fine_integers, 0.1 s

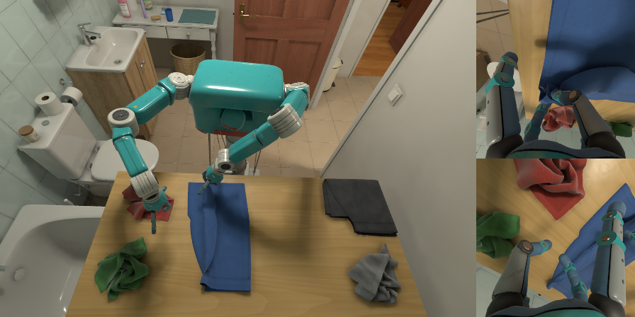R 569 -252 1009, 0 -1 -100, -5 100 -1, 20, tips 0 -17 123, 90 0 114, 0 17 123, -92 0 112. L 374 -98 905, 3 -38 -92, 44 83 -33, 0, tips 0 -1 120, 75 0 122, 0 -14 121, -75 0 122. Base. Camera 892 47 1881, -57 -2 -82, -9 99 4
56936,-25192,100892,791,-31374,145,2005,0,-1691,12341,9011,0,11374,0,1654,12296,-9210,0,11213,37391,-9815,90522,6668,28952,-5621,0,0,-95,11978,7524,0,12170,0,-1404,12107,-7486,0,12212,0,0,0

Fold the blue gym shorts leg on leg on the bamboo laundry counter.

56948,-25184,100891,790,-31376,144,2032,0,-1695,12340,9396,0,11027,0,1644,12315,-9593,0,10829,37540,-10991,89483,6660,28934,-5670,0,0,-2707,9261,7482,0,12192,0,2608,8003,-7432,0,12221,5,2,-4
